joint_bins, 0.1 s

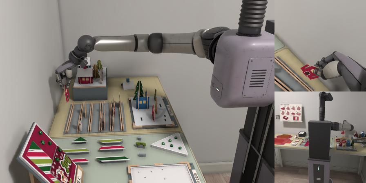R joints 70 54 115 73 -117 -59 21, 636 -316 151, 1 0 -100, 100 -5 1, 0, tips 13 33 104, 20 44 106, 5 43 105, -9 37 47. Torso joints 796. Base. Camera 450 728 614, -10 -90 -43, -99 10 1

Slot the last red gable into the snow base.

128 128 128 129 127 127 129 0 128 128 128 128 128 128 128 128 128 128 128 128 128 127 130 128
